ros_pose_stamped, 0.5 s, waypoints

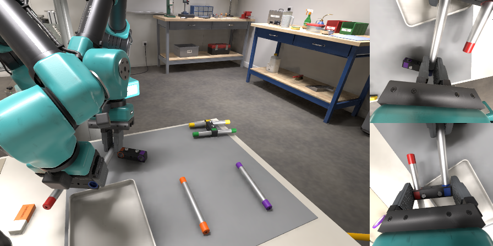R 696 -258 70, -32 32 -89, 71 70 0, 80. L 638 -155 68, 15 -15 -98, -72 -69 -1, 14. Camera 1088 -352 398, -62 61 -49, 69 72 4
right_pose: {position: {x: 0.6959, y: -0.2581, z: 0.0705}, orientation: {x: -0.376, y: -0.897, z: -0.089, w: 0.216}}
right_gripper: {position: 0.0797}
left_pose: {position: {x: 0.6383, y: -0.1548, z: 0.0677}, orientation: {x: 0.915, y: -0.389, z: 0.101, w: 0.039}}
left_gripper: {position: 0.0137}

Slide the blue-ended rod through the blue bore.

right_pose: {position: {x: 0.6965, y: -0.2580, z: 0.0705}, orientation: {x: -0.377, y: -0.896, z: -0.090, w: 0.216}}
right_gripper: {position: 0.0699}
left_pose: {position: {x: 0.6452, y: -0.1618, z: 0.0676}, orientation: {x: 0.918, y: -0.383, z: 0.099, w: 0.037}}
left_gripper: {position: 0.0000}
